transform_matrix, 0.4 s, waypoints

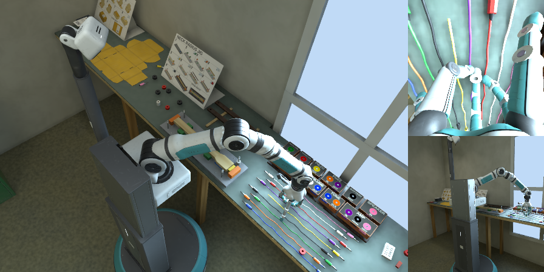R 510 -453 24, 0 0 -100, 59 -81 0, 23, tips 0 -20 147, 108 -35 133, 12 16 146, -11 16 147, -111 -36 130. Base. Camera -333 -663 1446, 44 44 -78, 73 -68 3
matrix: 0.808 0.589 0.003 0.510 0.589 -0.808 0.003 -0.453 0.004 -0.001 -1.000 0.024; gripper: 0.023; thumb: 0.000 -0.020 0.147; index: 0.108 -0.035 0.133; middle: 0.012 0.016 0.146; ring: -0.011 0.016 0.147; little: -0.111 -0.036 0.130
base: 0.000 0.000 0.000

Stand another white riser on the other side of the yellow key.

matrix: 0.816 0.578 -0.001 0.510 0.578 -0.816 0.003 -0.452 0.001 -0.003 -1.000 0.055; gripper: 0.006; thumb: 0.000 -0.015 0.144; index: 0.106 -0.034 0.136; middle: 0.009 0.013 0.145; ring: -0.008 0.012 0.145; little: -0.105 -0.034 0.135
